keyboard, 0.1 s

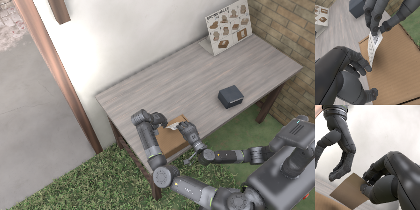R 82 1206 712, -47 47 75, -25 -88 39, 0, tips 16 41 123, 21 52 125, 4 51 124, -12 49 120, -27 50 109. L -24 1232 721, 0 100 1, -79 0 -61, 35, tips 15 -22 124, 21 -72 125, 4 -72 125, -12 -72 122, -28 -75 109. Base. Camera 2153, -3 81 58, 100 3 0

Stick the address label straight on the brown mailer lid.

R> a1 f3 w3 q1 L> x1
